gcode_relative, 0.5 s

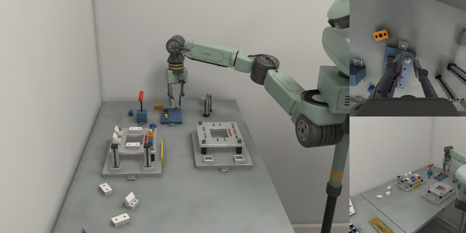R 717 -396 49, 0 0 -100, -92 -38 0, 27. Base. Camera 537 1150 669, 11 -91 -40, -99 -12 -1

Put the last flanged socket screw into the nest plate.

G91 G1 X0.0 Y-0.2 Z-8.3 A0.0 B-0.2 C0.0 S27.0
